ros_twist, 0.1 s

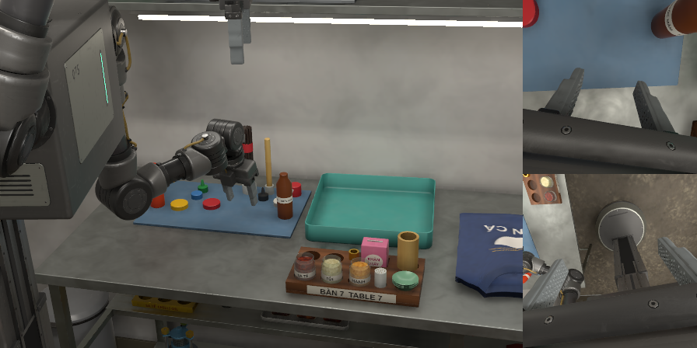R 385 32 657, 0 0 -100, 0 -100 0, 110. L 297 589 95, 12 25 -96, 91 -42 0, 61. Base. Camera 531 -1203 1004, -9 90 -42, 100 8 -5

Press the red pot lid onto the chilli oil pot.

right_twist: {linear: {x: 0.000, y: 0.000, z: 0.000}, angular: {x: 0.00, y: 0.00, z: 0.00}}
right_gripper: {position: 0.110}
left_twist: {linear: {x: -0.141, y: 0.171, z: -0.051}, angular: {x: -0.02, y: 0.04, z: 0.27}}
left_gripper: {position: 0.061}
cmd_vel: {linear: {x: 0.000, y: 0.000}, angular: {z: 0.00}}
